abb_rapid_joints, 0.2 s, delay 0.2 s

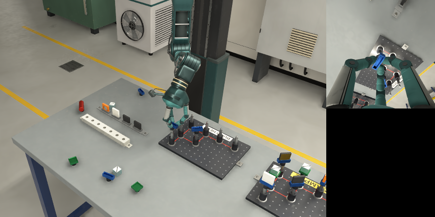R joints -45 -5 119 -29 -82 -140, 343 182 970, 5 0 -100, -100 -1 -5, 15, tips 0 -20 153, 12 7 152, -12 7 152. Torso joints 832. Base. Camera 1156 784 1768, -63 -51 -59, -64 77 2
MoveAbsJ [-45.0,-5.2,119.0,-28.8,-81.7,-139.6], vmax, fine, tool0;
g_MoveTo 14.8;
Set_thumb [0.0,-19.8,152.5];
Set_index [11.8,6.8,151.9];
Set_middle [-12.0,6.9,152.1];
Set_torso [832.0];
Set_base [0.0,0.0,0.0];

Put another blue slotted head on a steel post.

MoveAbsJ [-45.0,-5.2,118.7,-28.9,-81.6,-139.5], vmax, fine, tool0;
g_MoveTo 0.0;
Set_thumb [0.0,-12.7,149.5];
Set_index [10.5,2.6,150.1];
Set_middle [-11.0,1.9,150.0];
